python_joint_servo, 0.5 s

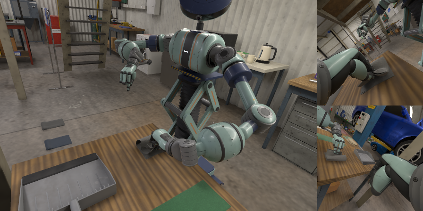R joints 77 48 -84 136 -146 56 -118, 463 -31 1009, 24 26 -94, 73 59 35, 0, tips 21 44 80, 18 48 125, 6 44 74, -10 40 66. L joints 38 59 -45 78 135 -77 -93, 490 291 883, 0 -50 -87, 0 87 -50, 0, tips 14 -37 126, 24 -49 125, 7 -51 126, -10 -43 55. Torso joints 410. Camera 849 758 1379, -53 -71 -46, -82 56 9
right.servo_j([1.341, 0.846, -1.471, 2.368, -2.547, 0.971, -2.058])
right.gripper.move(0.000)
right.move_thumb(0.021, 0.044, 0.080)
right.move_index(0.018, 0.048, 0.125)
right.move_middle(0.006, 0.044, 0.074)
right.move_ring(-0.010, 0.040, 0.066)
left.servo_j([0.666, 1.022, -0.789, 1.370, 2.349, -1.337, -1.626])
left.gripper.move(0.000)
left.move_thumb(0.014, -0.037, 0.126)
left.move_index(0.024, -0.049, 0.125)
left.move_middle(0.007, -0.051, 0.126)
left.move_ring(-0.010, -0.043, 0.055)
torso.move(0.410)

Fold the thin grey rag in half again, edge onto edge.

right.servo_j([1.258, 0.619, -1.552, 2.103, -2.657, 0.585, -2.233])
right.move_middle(0.007, 0.044, 0.075)
left.servo_j([0.667, 1.023, -0.790, 1.370, 2.348, -1.338, -1.624])
left.move_thumb(0.016, -0.057, 0.119)
left.move_index(0.021, -0.041, 0.122)
left.move_middle(0.006, -0.042, 0.122)
